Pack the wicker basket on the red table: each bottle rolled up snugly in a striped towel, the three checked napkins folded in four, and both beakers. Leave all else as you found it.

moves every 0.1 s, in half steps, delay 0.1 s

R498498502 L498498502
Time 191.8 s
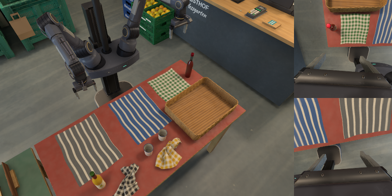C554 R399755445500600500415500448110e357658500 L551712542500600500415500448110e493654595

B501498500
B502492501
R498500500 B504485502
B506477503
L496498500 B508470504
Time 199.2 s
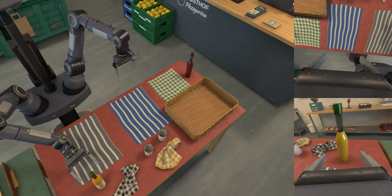C554 R420775325569542442435500424110e323697353 L465712456500600500422500438110e401654501

R529518479
R531520475
R533522476
R533520476
R529516479
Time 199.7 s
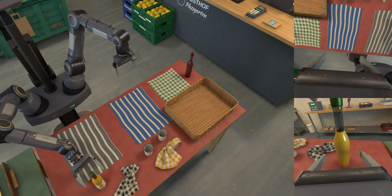C554 R429781318569542442435500424110e329705352 L465712456500600500422500438110e401654501

R522514482
R515510488
R509506493500498500500
R502500496
hold
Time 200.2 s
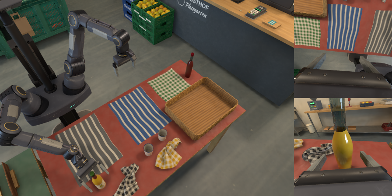C554 R434784314570542442436500423110e332709352 L465712456500600500422500438110e401654501

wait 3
R498498502
hold
hold
R498498502500500500460
R498498502500500500460
R498498502500500500460
hold
R498498500500500500460
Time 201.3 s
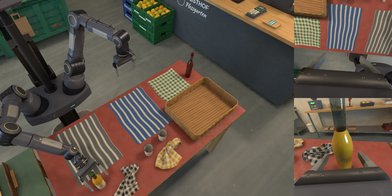C554 R434784314570542442436500423082e332709352 L465712456500600500422500438110e401654501

R498498500500500500460
R498498500500500500460
R500498502500500500460
R500498504500500500490
R500498502500500500490
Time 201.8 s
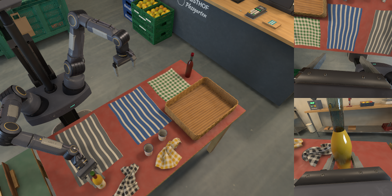C554 R434784314569543442436500423048e332709353 L465712456500600500422500438110e401654501

R500498502500500500490
hold
hold
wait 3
R500490502
R500480502500500498500e501484506
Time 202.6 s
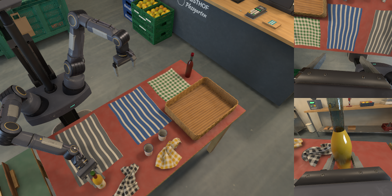C554 R434784314569543442436500423048e333709353 L465712456500600500422500438110e401654501

R498464502
R494454503502502498500
R491454511506506499500
R488462517510510497500
R485478526516514498500
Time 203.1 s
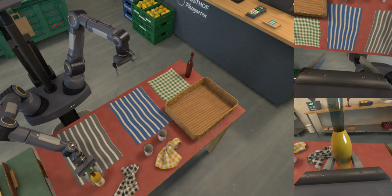C554 R433775316568545442433503425048e332701355 L465712456500600500422500438110e401654502

R482492532522518498500
R479500540524520499500
R475502541526520499500
R475506543528520499500e506478517
R477506542528522499500e506480517
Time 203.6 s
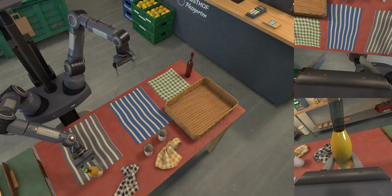C554 R427776327557559443420521443048e332692361 L465712456500600500422500438110e401654501

R479506542526522499500e505486513
R477504542526520499500
R477504544526520499500
R477504544526522499500
R479504544526522499500
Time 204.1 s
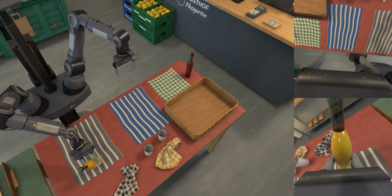C554 R421778338546573450411533468048e332688363 L465712456500600500422500438110e401654501

R477504544526520499500
R477506546528520499500
R477504544526522499500
R477504544526522499500
R479502544526520499500
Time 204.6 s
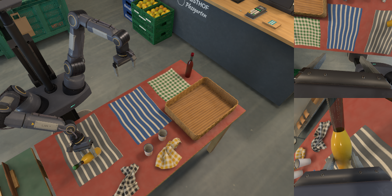C554 R416781350537585462408538496048e330687363 L465712456500600500422500438110e401654501

R479502544528520499500
R479502544526520499500
R479504546526522499500
R479504546526522499500
R479502546528520499500e485510486
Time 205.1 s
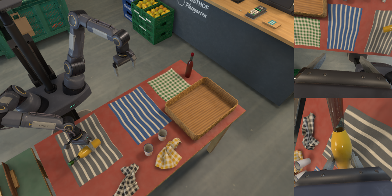C554 R410783363531593479410536525048e327686362 L465712456500600500422500438110e401654501

R479502546528520499500
R477504546528522499500
R479502546526522499500
R481500546526520499500
R481500546528520499500
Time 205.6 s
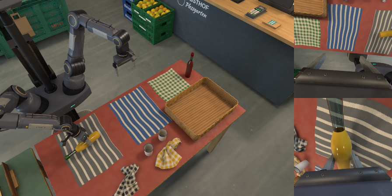C554 R405784374529596496417527549048e324688359 L465712456500600500422500438110e401654501

R479500546528520499500e483512486
R481500546526520499500e484514484
R481500546526522499500e485514486
R481502544526520499500e485510490
R481506542526518499500
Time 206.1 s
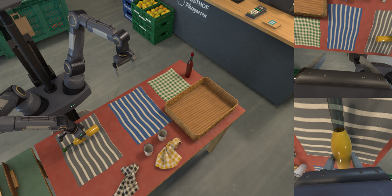C554 R401786386531594515430512570048e319690356 L465712456500600500422500438110e401654501

R484510534522516498500
R489520527516512500500
R492530517510508499500
R495532508
R496532504
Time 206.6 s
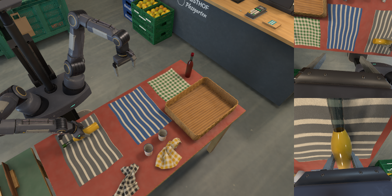C554 R398793394534590526438501579048e319695353 L465712456500600500422500438110e401654501

R496522502500500500500e509520493
R498512502e503516492
R498502500e502506498
R498498500e502502500
hold
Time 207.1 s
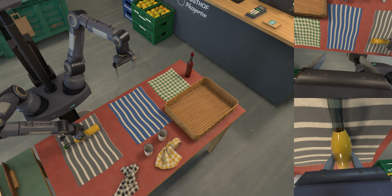C554 R398798394534590526438500579048e321697353 L465712456500600500422500438110e401654501

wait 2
R496498502
R496500500
R498502500
R498504500500500500500
R498506502
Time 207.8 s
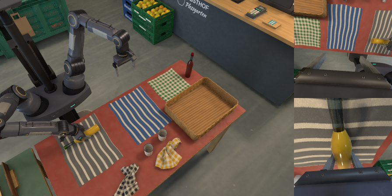C554 R398799394534590526438500579048e322698352 L465712456500600500422500438110e401654501

R498506502
R498506500500500500500
R498506500
R496504500
R498496500
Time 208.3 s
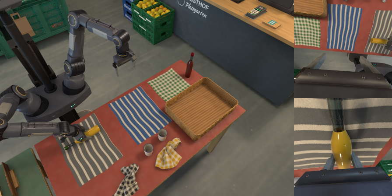C554 R398801394534590526438500579048e323699352 L465712456500600500422500438110e401654501

R498496502
R498496502
hold
hold
hold
R498496500500500500527
R498500502
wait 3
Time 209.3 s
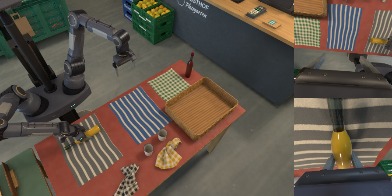C554 R398801394534590526438500579058e323699352 L465712456500600500422500438110e401654501

hold
hold
hold
R496488500500500502500 L490504499500504500500
R496476500498500504500 L482512496500510500500
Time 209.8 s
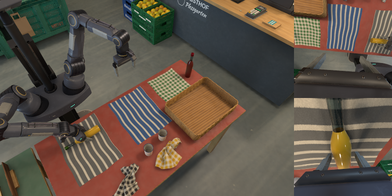C554 R398801394533591526438500579075e323699352 L465712456500600500421500438110e401654501

R496462500496500504500 L473524491500516500500
R496450502495500506500 L463534486500522500500
R492446501493500507500 L452542482500528500500
R484450500493500509500e486466515 L446548480500532500500
R476462501493500509500e485472512 L442552477498534500500
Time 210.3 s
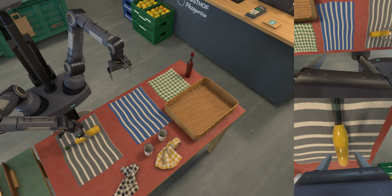C554 R396788394527594521439500579075e320689357 L454723451500600501409500459110e398653505

R470478501493500509500 L442552477498534500500
R465488504495500508500 L442552477500534500500
R461496504495500508500 L444552480500534500500
R459500503495500508500e492474517 L444552480500534500500
R459498503495500508500e495466526 L442552479500534500500
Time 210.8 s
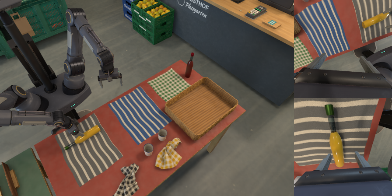C554 R387785394520597516439500579075e317682361 L439738445500600500400500490110e397653506

R459498505495500508500e497464530 L442554477500534500500
R459498505493500507500e497466530 L444554478498534500500
R459498503493500507500e493472523 L444552480498534500500
R459498503495500508500e493474523 L442552479500534500500
R459498503495500508500e495472528 L442554477500534500500
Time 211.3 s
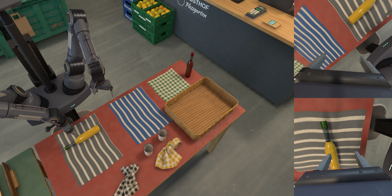C554 R376785395513599511439500579075e315673368 L424753439501600500403500523110e400653501

R459498503495500508500e495476526 L444554478500534502500
R459498503495500508500e495476526 L442554477500534502500
R459498503493500507500e497476528 L442554479498534500500
R459498505493500507500e495480524 L442552479498534500500
R459498505495500508500 L444552480500534500500
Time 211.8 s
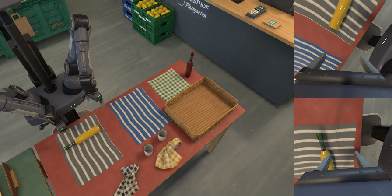C554 R366785396508600506439500579075e314667374 L410767433500600500414500551110e405654491

R461498504495500508500 L444552478500534500500
R461498504495500508500 L444552478500534500500
R463498504495500506500 L450548482498530500500
R470498503495500506500e496488518 L459538485498524500500
R479498504e502488518 L471526491500518500500
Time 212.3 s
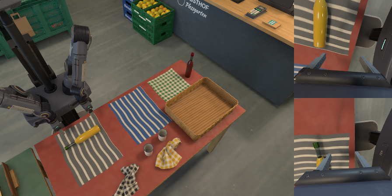C554 R355784396501600501439500579075e311663380 L395782427501600500435500576110e410659468

R488498503498500502500e503492512 L483516494500510500500
Re501496506 L490508497498504502500
R496500502
L500498502500500500500
hold
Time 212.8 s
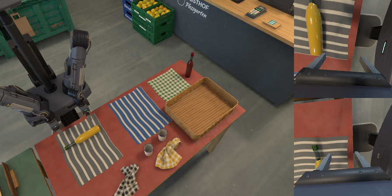C554 R353784397500600500439500579075e311662382 L392785426500600500439500579110e410660464

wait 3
R500500502
hold
hold
R500504502500500500460 L500504502500500500460
R500512502500500500460e518502504 L500510502500500500460
R500520502500500500460e531502510 L500520502500500500460
R500528502e541504513 L498530502
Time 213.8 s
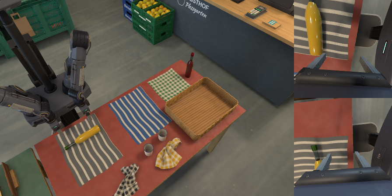C554 R354787397500600500439500579075e315662382 L393786426500600500438500579110e410661461

R500536502500500500463e553510514 L498538502500500500460
R498542502e559512515 L500542502500500500460
R498538502e558512519 L500538502500500500460
R500532502e552512522 L500532502498500498473
R500522502e538510518 L500522502
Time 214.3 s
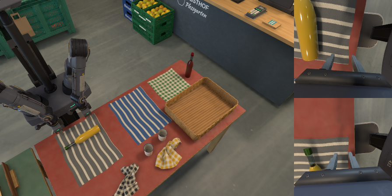C554 R354797397500600500439499579034e330665387 L393797426500600500438500579040e407666449

R498514502e525506513 L498514502500500500500
L498506502
L500502502
hold
hold
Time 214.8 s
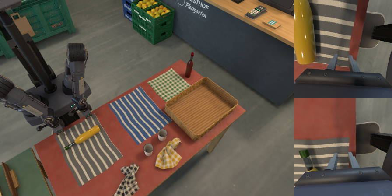C554 R354800397500600500439500579034e333666389 L393800426500600500438500579035e407667446

R500504500 L500502500
R500508498 L500506500
R502512496e523508509 L500512498
R503516494498498500500e529510513 L500516498500502500500
R502514496e523510511 L500514498
R500508498e513506506 L500508498
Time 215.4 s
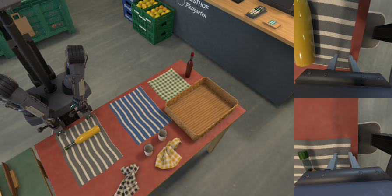C554 R354802396500600500438500579034e337668390 L393802426500600500439500579035e406669443

R500504500e508504503 L498504500
Re502502500
hold
hold
hold
R498502500 L498502502
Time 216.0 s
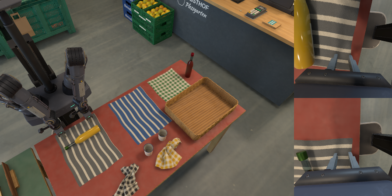C554 R355804395500600500438500579034e339669391 L393804425500600500439500579035e406670441

R498504500 L498504502
R500504502 L500504502
R500504502 L500504502
hold
hold
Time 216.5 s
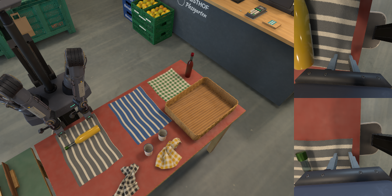C554 R355804395500600500438500579034e340669391 L393804425500600500439500579035e405670440

hold
R500502502500500500494 L500504502500500500494
hold
R498502502500500500494 L500502502500500500494
hold
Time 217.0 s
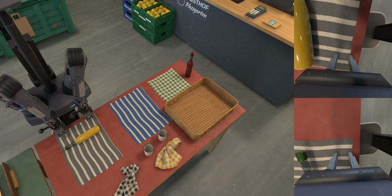C554 R355804395499600500438500579029e340669391 L393804425500600500439500579029e406670441

R500504502500500500494 L500502500500500498494
hold
R498502500500500498494 L500502502498500500494
L500504502
R498502502498500500494 L500504502500498500494
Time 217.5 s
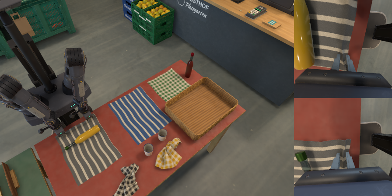C554 R355804395500600500438500579018e339669391 L393804425500600499439500579017e405670440

L500502502
R500504502500500500496 L500502502500500500496
hold
R500504500500500500497 L500504502500500498497
R500502500
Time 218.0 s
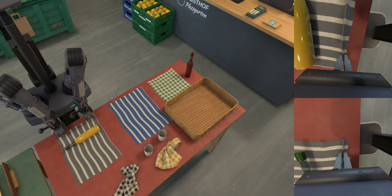C554 R355804396500600500438500578002e340669391 L393804425500600500439500579002e404670440

L500504502500500500500
L500502502
R500504500 L500502500
R500504496500500500504 L502504498500500500504
R503502494 L504504496
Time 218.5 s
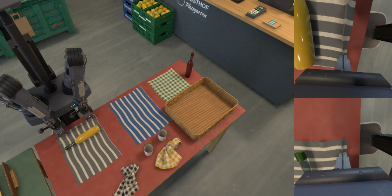C554 R355804395500600500438500578002e339669391 L393804425500600500439500579002e405670441

R505502494 L505502494
R505504494 L505502494
R505504494 L505504494
R505502494 L505504494
R505502494 L505502492
